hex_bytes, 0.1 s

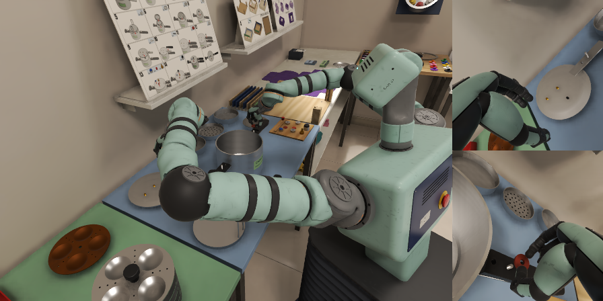R 94 556 1003, 0 100 0, -59 0 81, 8, tips 15 24 91, 15 52 92, 5 38 54. L -198 469 659, 0 100 0, 88 0 -48, 44, tips 12 -11 105, 17 -67 105, 3 -68 105. Base. Camera 685, -3 56 83, 100 5 0

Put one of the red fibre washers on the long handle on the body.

7FF80B842800800800FFF80080080080080080080080080080080080080080080074A800800800800800800800800800800800800
